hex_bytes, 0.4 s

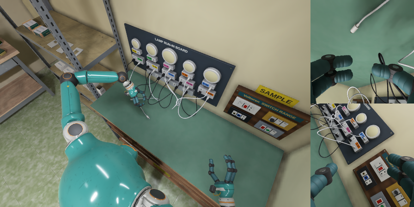R 240 765 179, 2 -7 100, 52 -85 -7, 79, tips 0 -48 146, 12 47 147, -12 48 147. L -145 902 610, 49 81 -30, 28 19 94, 26, tips 0 22 130, 12 -21 131, -12 -21 131. Base. Camera 1024, -6 83 55, 100 7 0

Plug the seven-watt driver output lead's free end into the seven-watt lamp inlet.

8008008008008008005E880080080080080080080080080090B73AA519F3874A99CAA800800800800800800800800800800800800
